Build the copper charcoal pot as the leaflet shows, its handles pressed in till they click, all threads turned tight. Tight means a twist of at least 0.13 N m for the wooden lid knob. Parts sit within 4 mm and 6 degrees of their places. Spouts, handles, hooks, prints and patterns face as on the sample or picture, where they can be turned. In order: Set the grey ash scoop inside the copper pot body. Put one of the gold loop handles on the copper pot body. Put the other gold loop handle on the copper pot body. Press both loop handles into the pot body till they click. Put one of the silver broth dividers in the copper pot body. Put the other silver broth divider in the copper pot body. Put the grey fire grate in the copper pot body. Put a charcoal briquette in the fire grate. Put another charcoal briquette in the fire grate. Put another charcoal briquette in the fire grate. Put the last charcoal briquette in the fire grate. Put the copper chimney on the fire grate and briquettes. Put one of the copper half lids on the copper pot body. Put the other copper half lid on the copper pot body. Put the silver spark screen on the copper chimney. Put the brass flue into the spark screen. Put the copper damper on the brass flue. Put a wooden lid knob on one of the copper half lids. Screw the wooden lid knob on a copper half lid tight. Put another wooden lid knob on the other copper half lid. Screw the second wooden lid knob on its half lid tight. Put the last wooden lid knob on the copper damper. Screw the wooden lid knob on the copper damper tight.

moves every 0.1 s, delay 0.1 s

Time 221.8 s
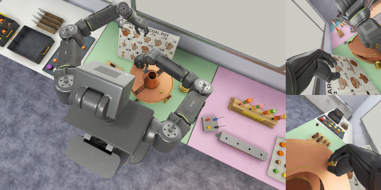C574 R492751363506599492416510554011t512527604i521548605m505551605r491536547l482535543e564695305 L494726407509600498403509523021t513477605i520444606m505444605r491466555l482467550e409684371

hold
hold
hold
hold
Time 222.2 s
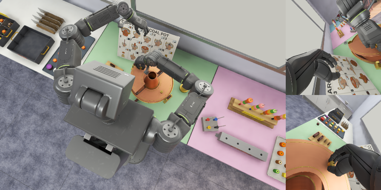C574 R492752363506599492417510554011t512527604i521548605m505551605r491536547l482535543e564696305 L494726407509600498403509523021t513477605i520444606m505444605r491466555l482467550e409684371

hold
R501498498
R502498497 L501499497
L502499497
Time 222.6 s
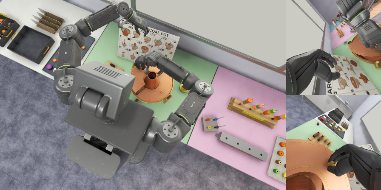C574 R493752363506599492417510554011t512527604i521548605m505551605r491536547l482535543e564696305 L494726407509600498403509523021t513477605i520444606m505444605r491466555l482467550e409684371

hold
hold
hold
hold
R499504500502500501500
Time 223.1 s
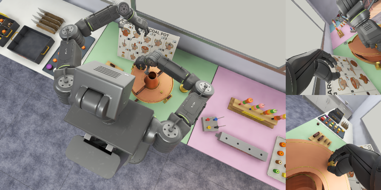C574 R493752362506599492417510554011t512527604i521548605m505551605r491536547l482535543e565696305 L494726407509600498403509523021t513477605i520444606m505444605r491466555l482467550e409684371

R499510501504501503500
R499515501506502503500
R499516500505502503500
R499515500504501502500
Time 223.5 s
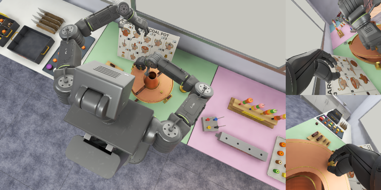C574 R492755363503600496417505556011t512527604i521548605m505551605r491536547l482535543e564698303 L494726407509600498403509523021t513477605i520444606m505444605r491466555l482467550e409684371

R499514499
R499509499
hold
hold
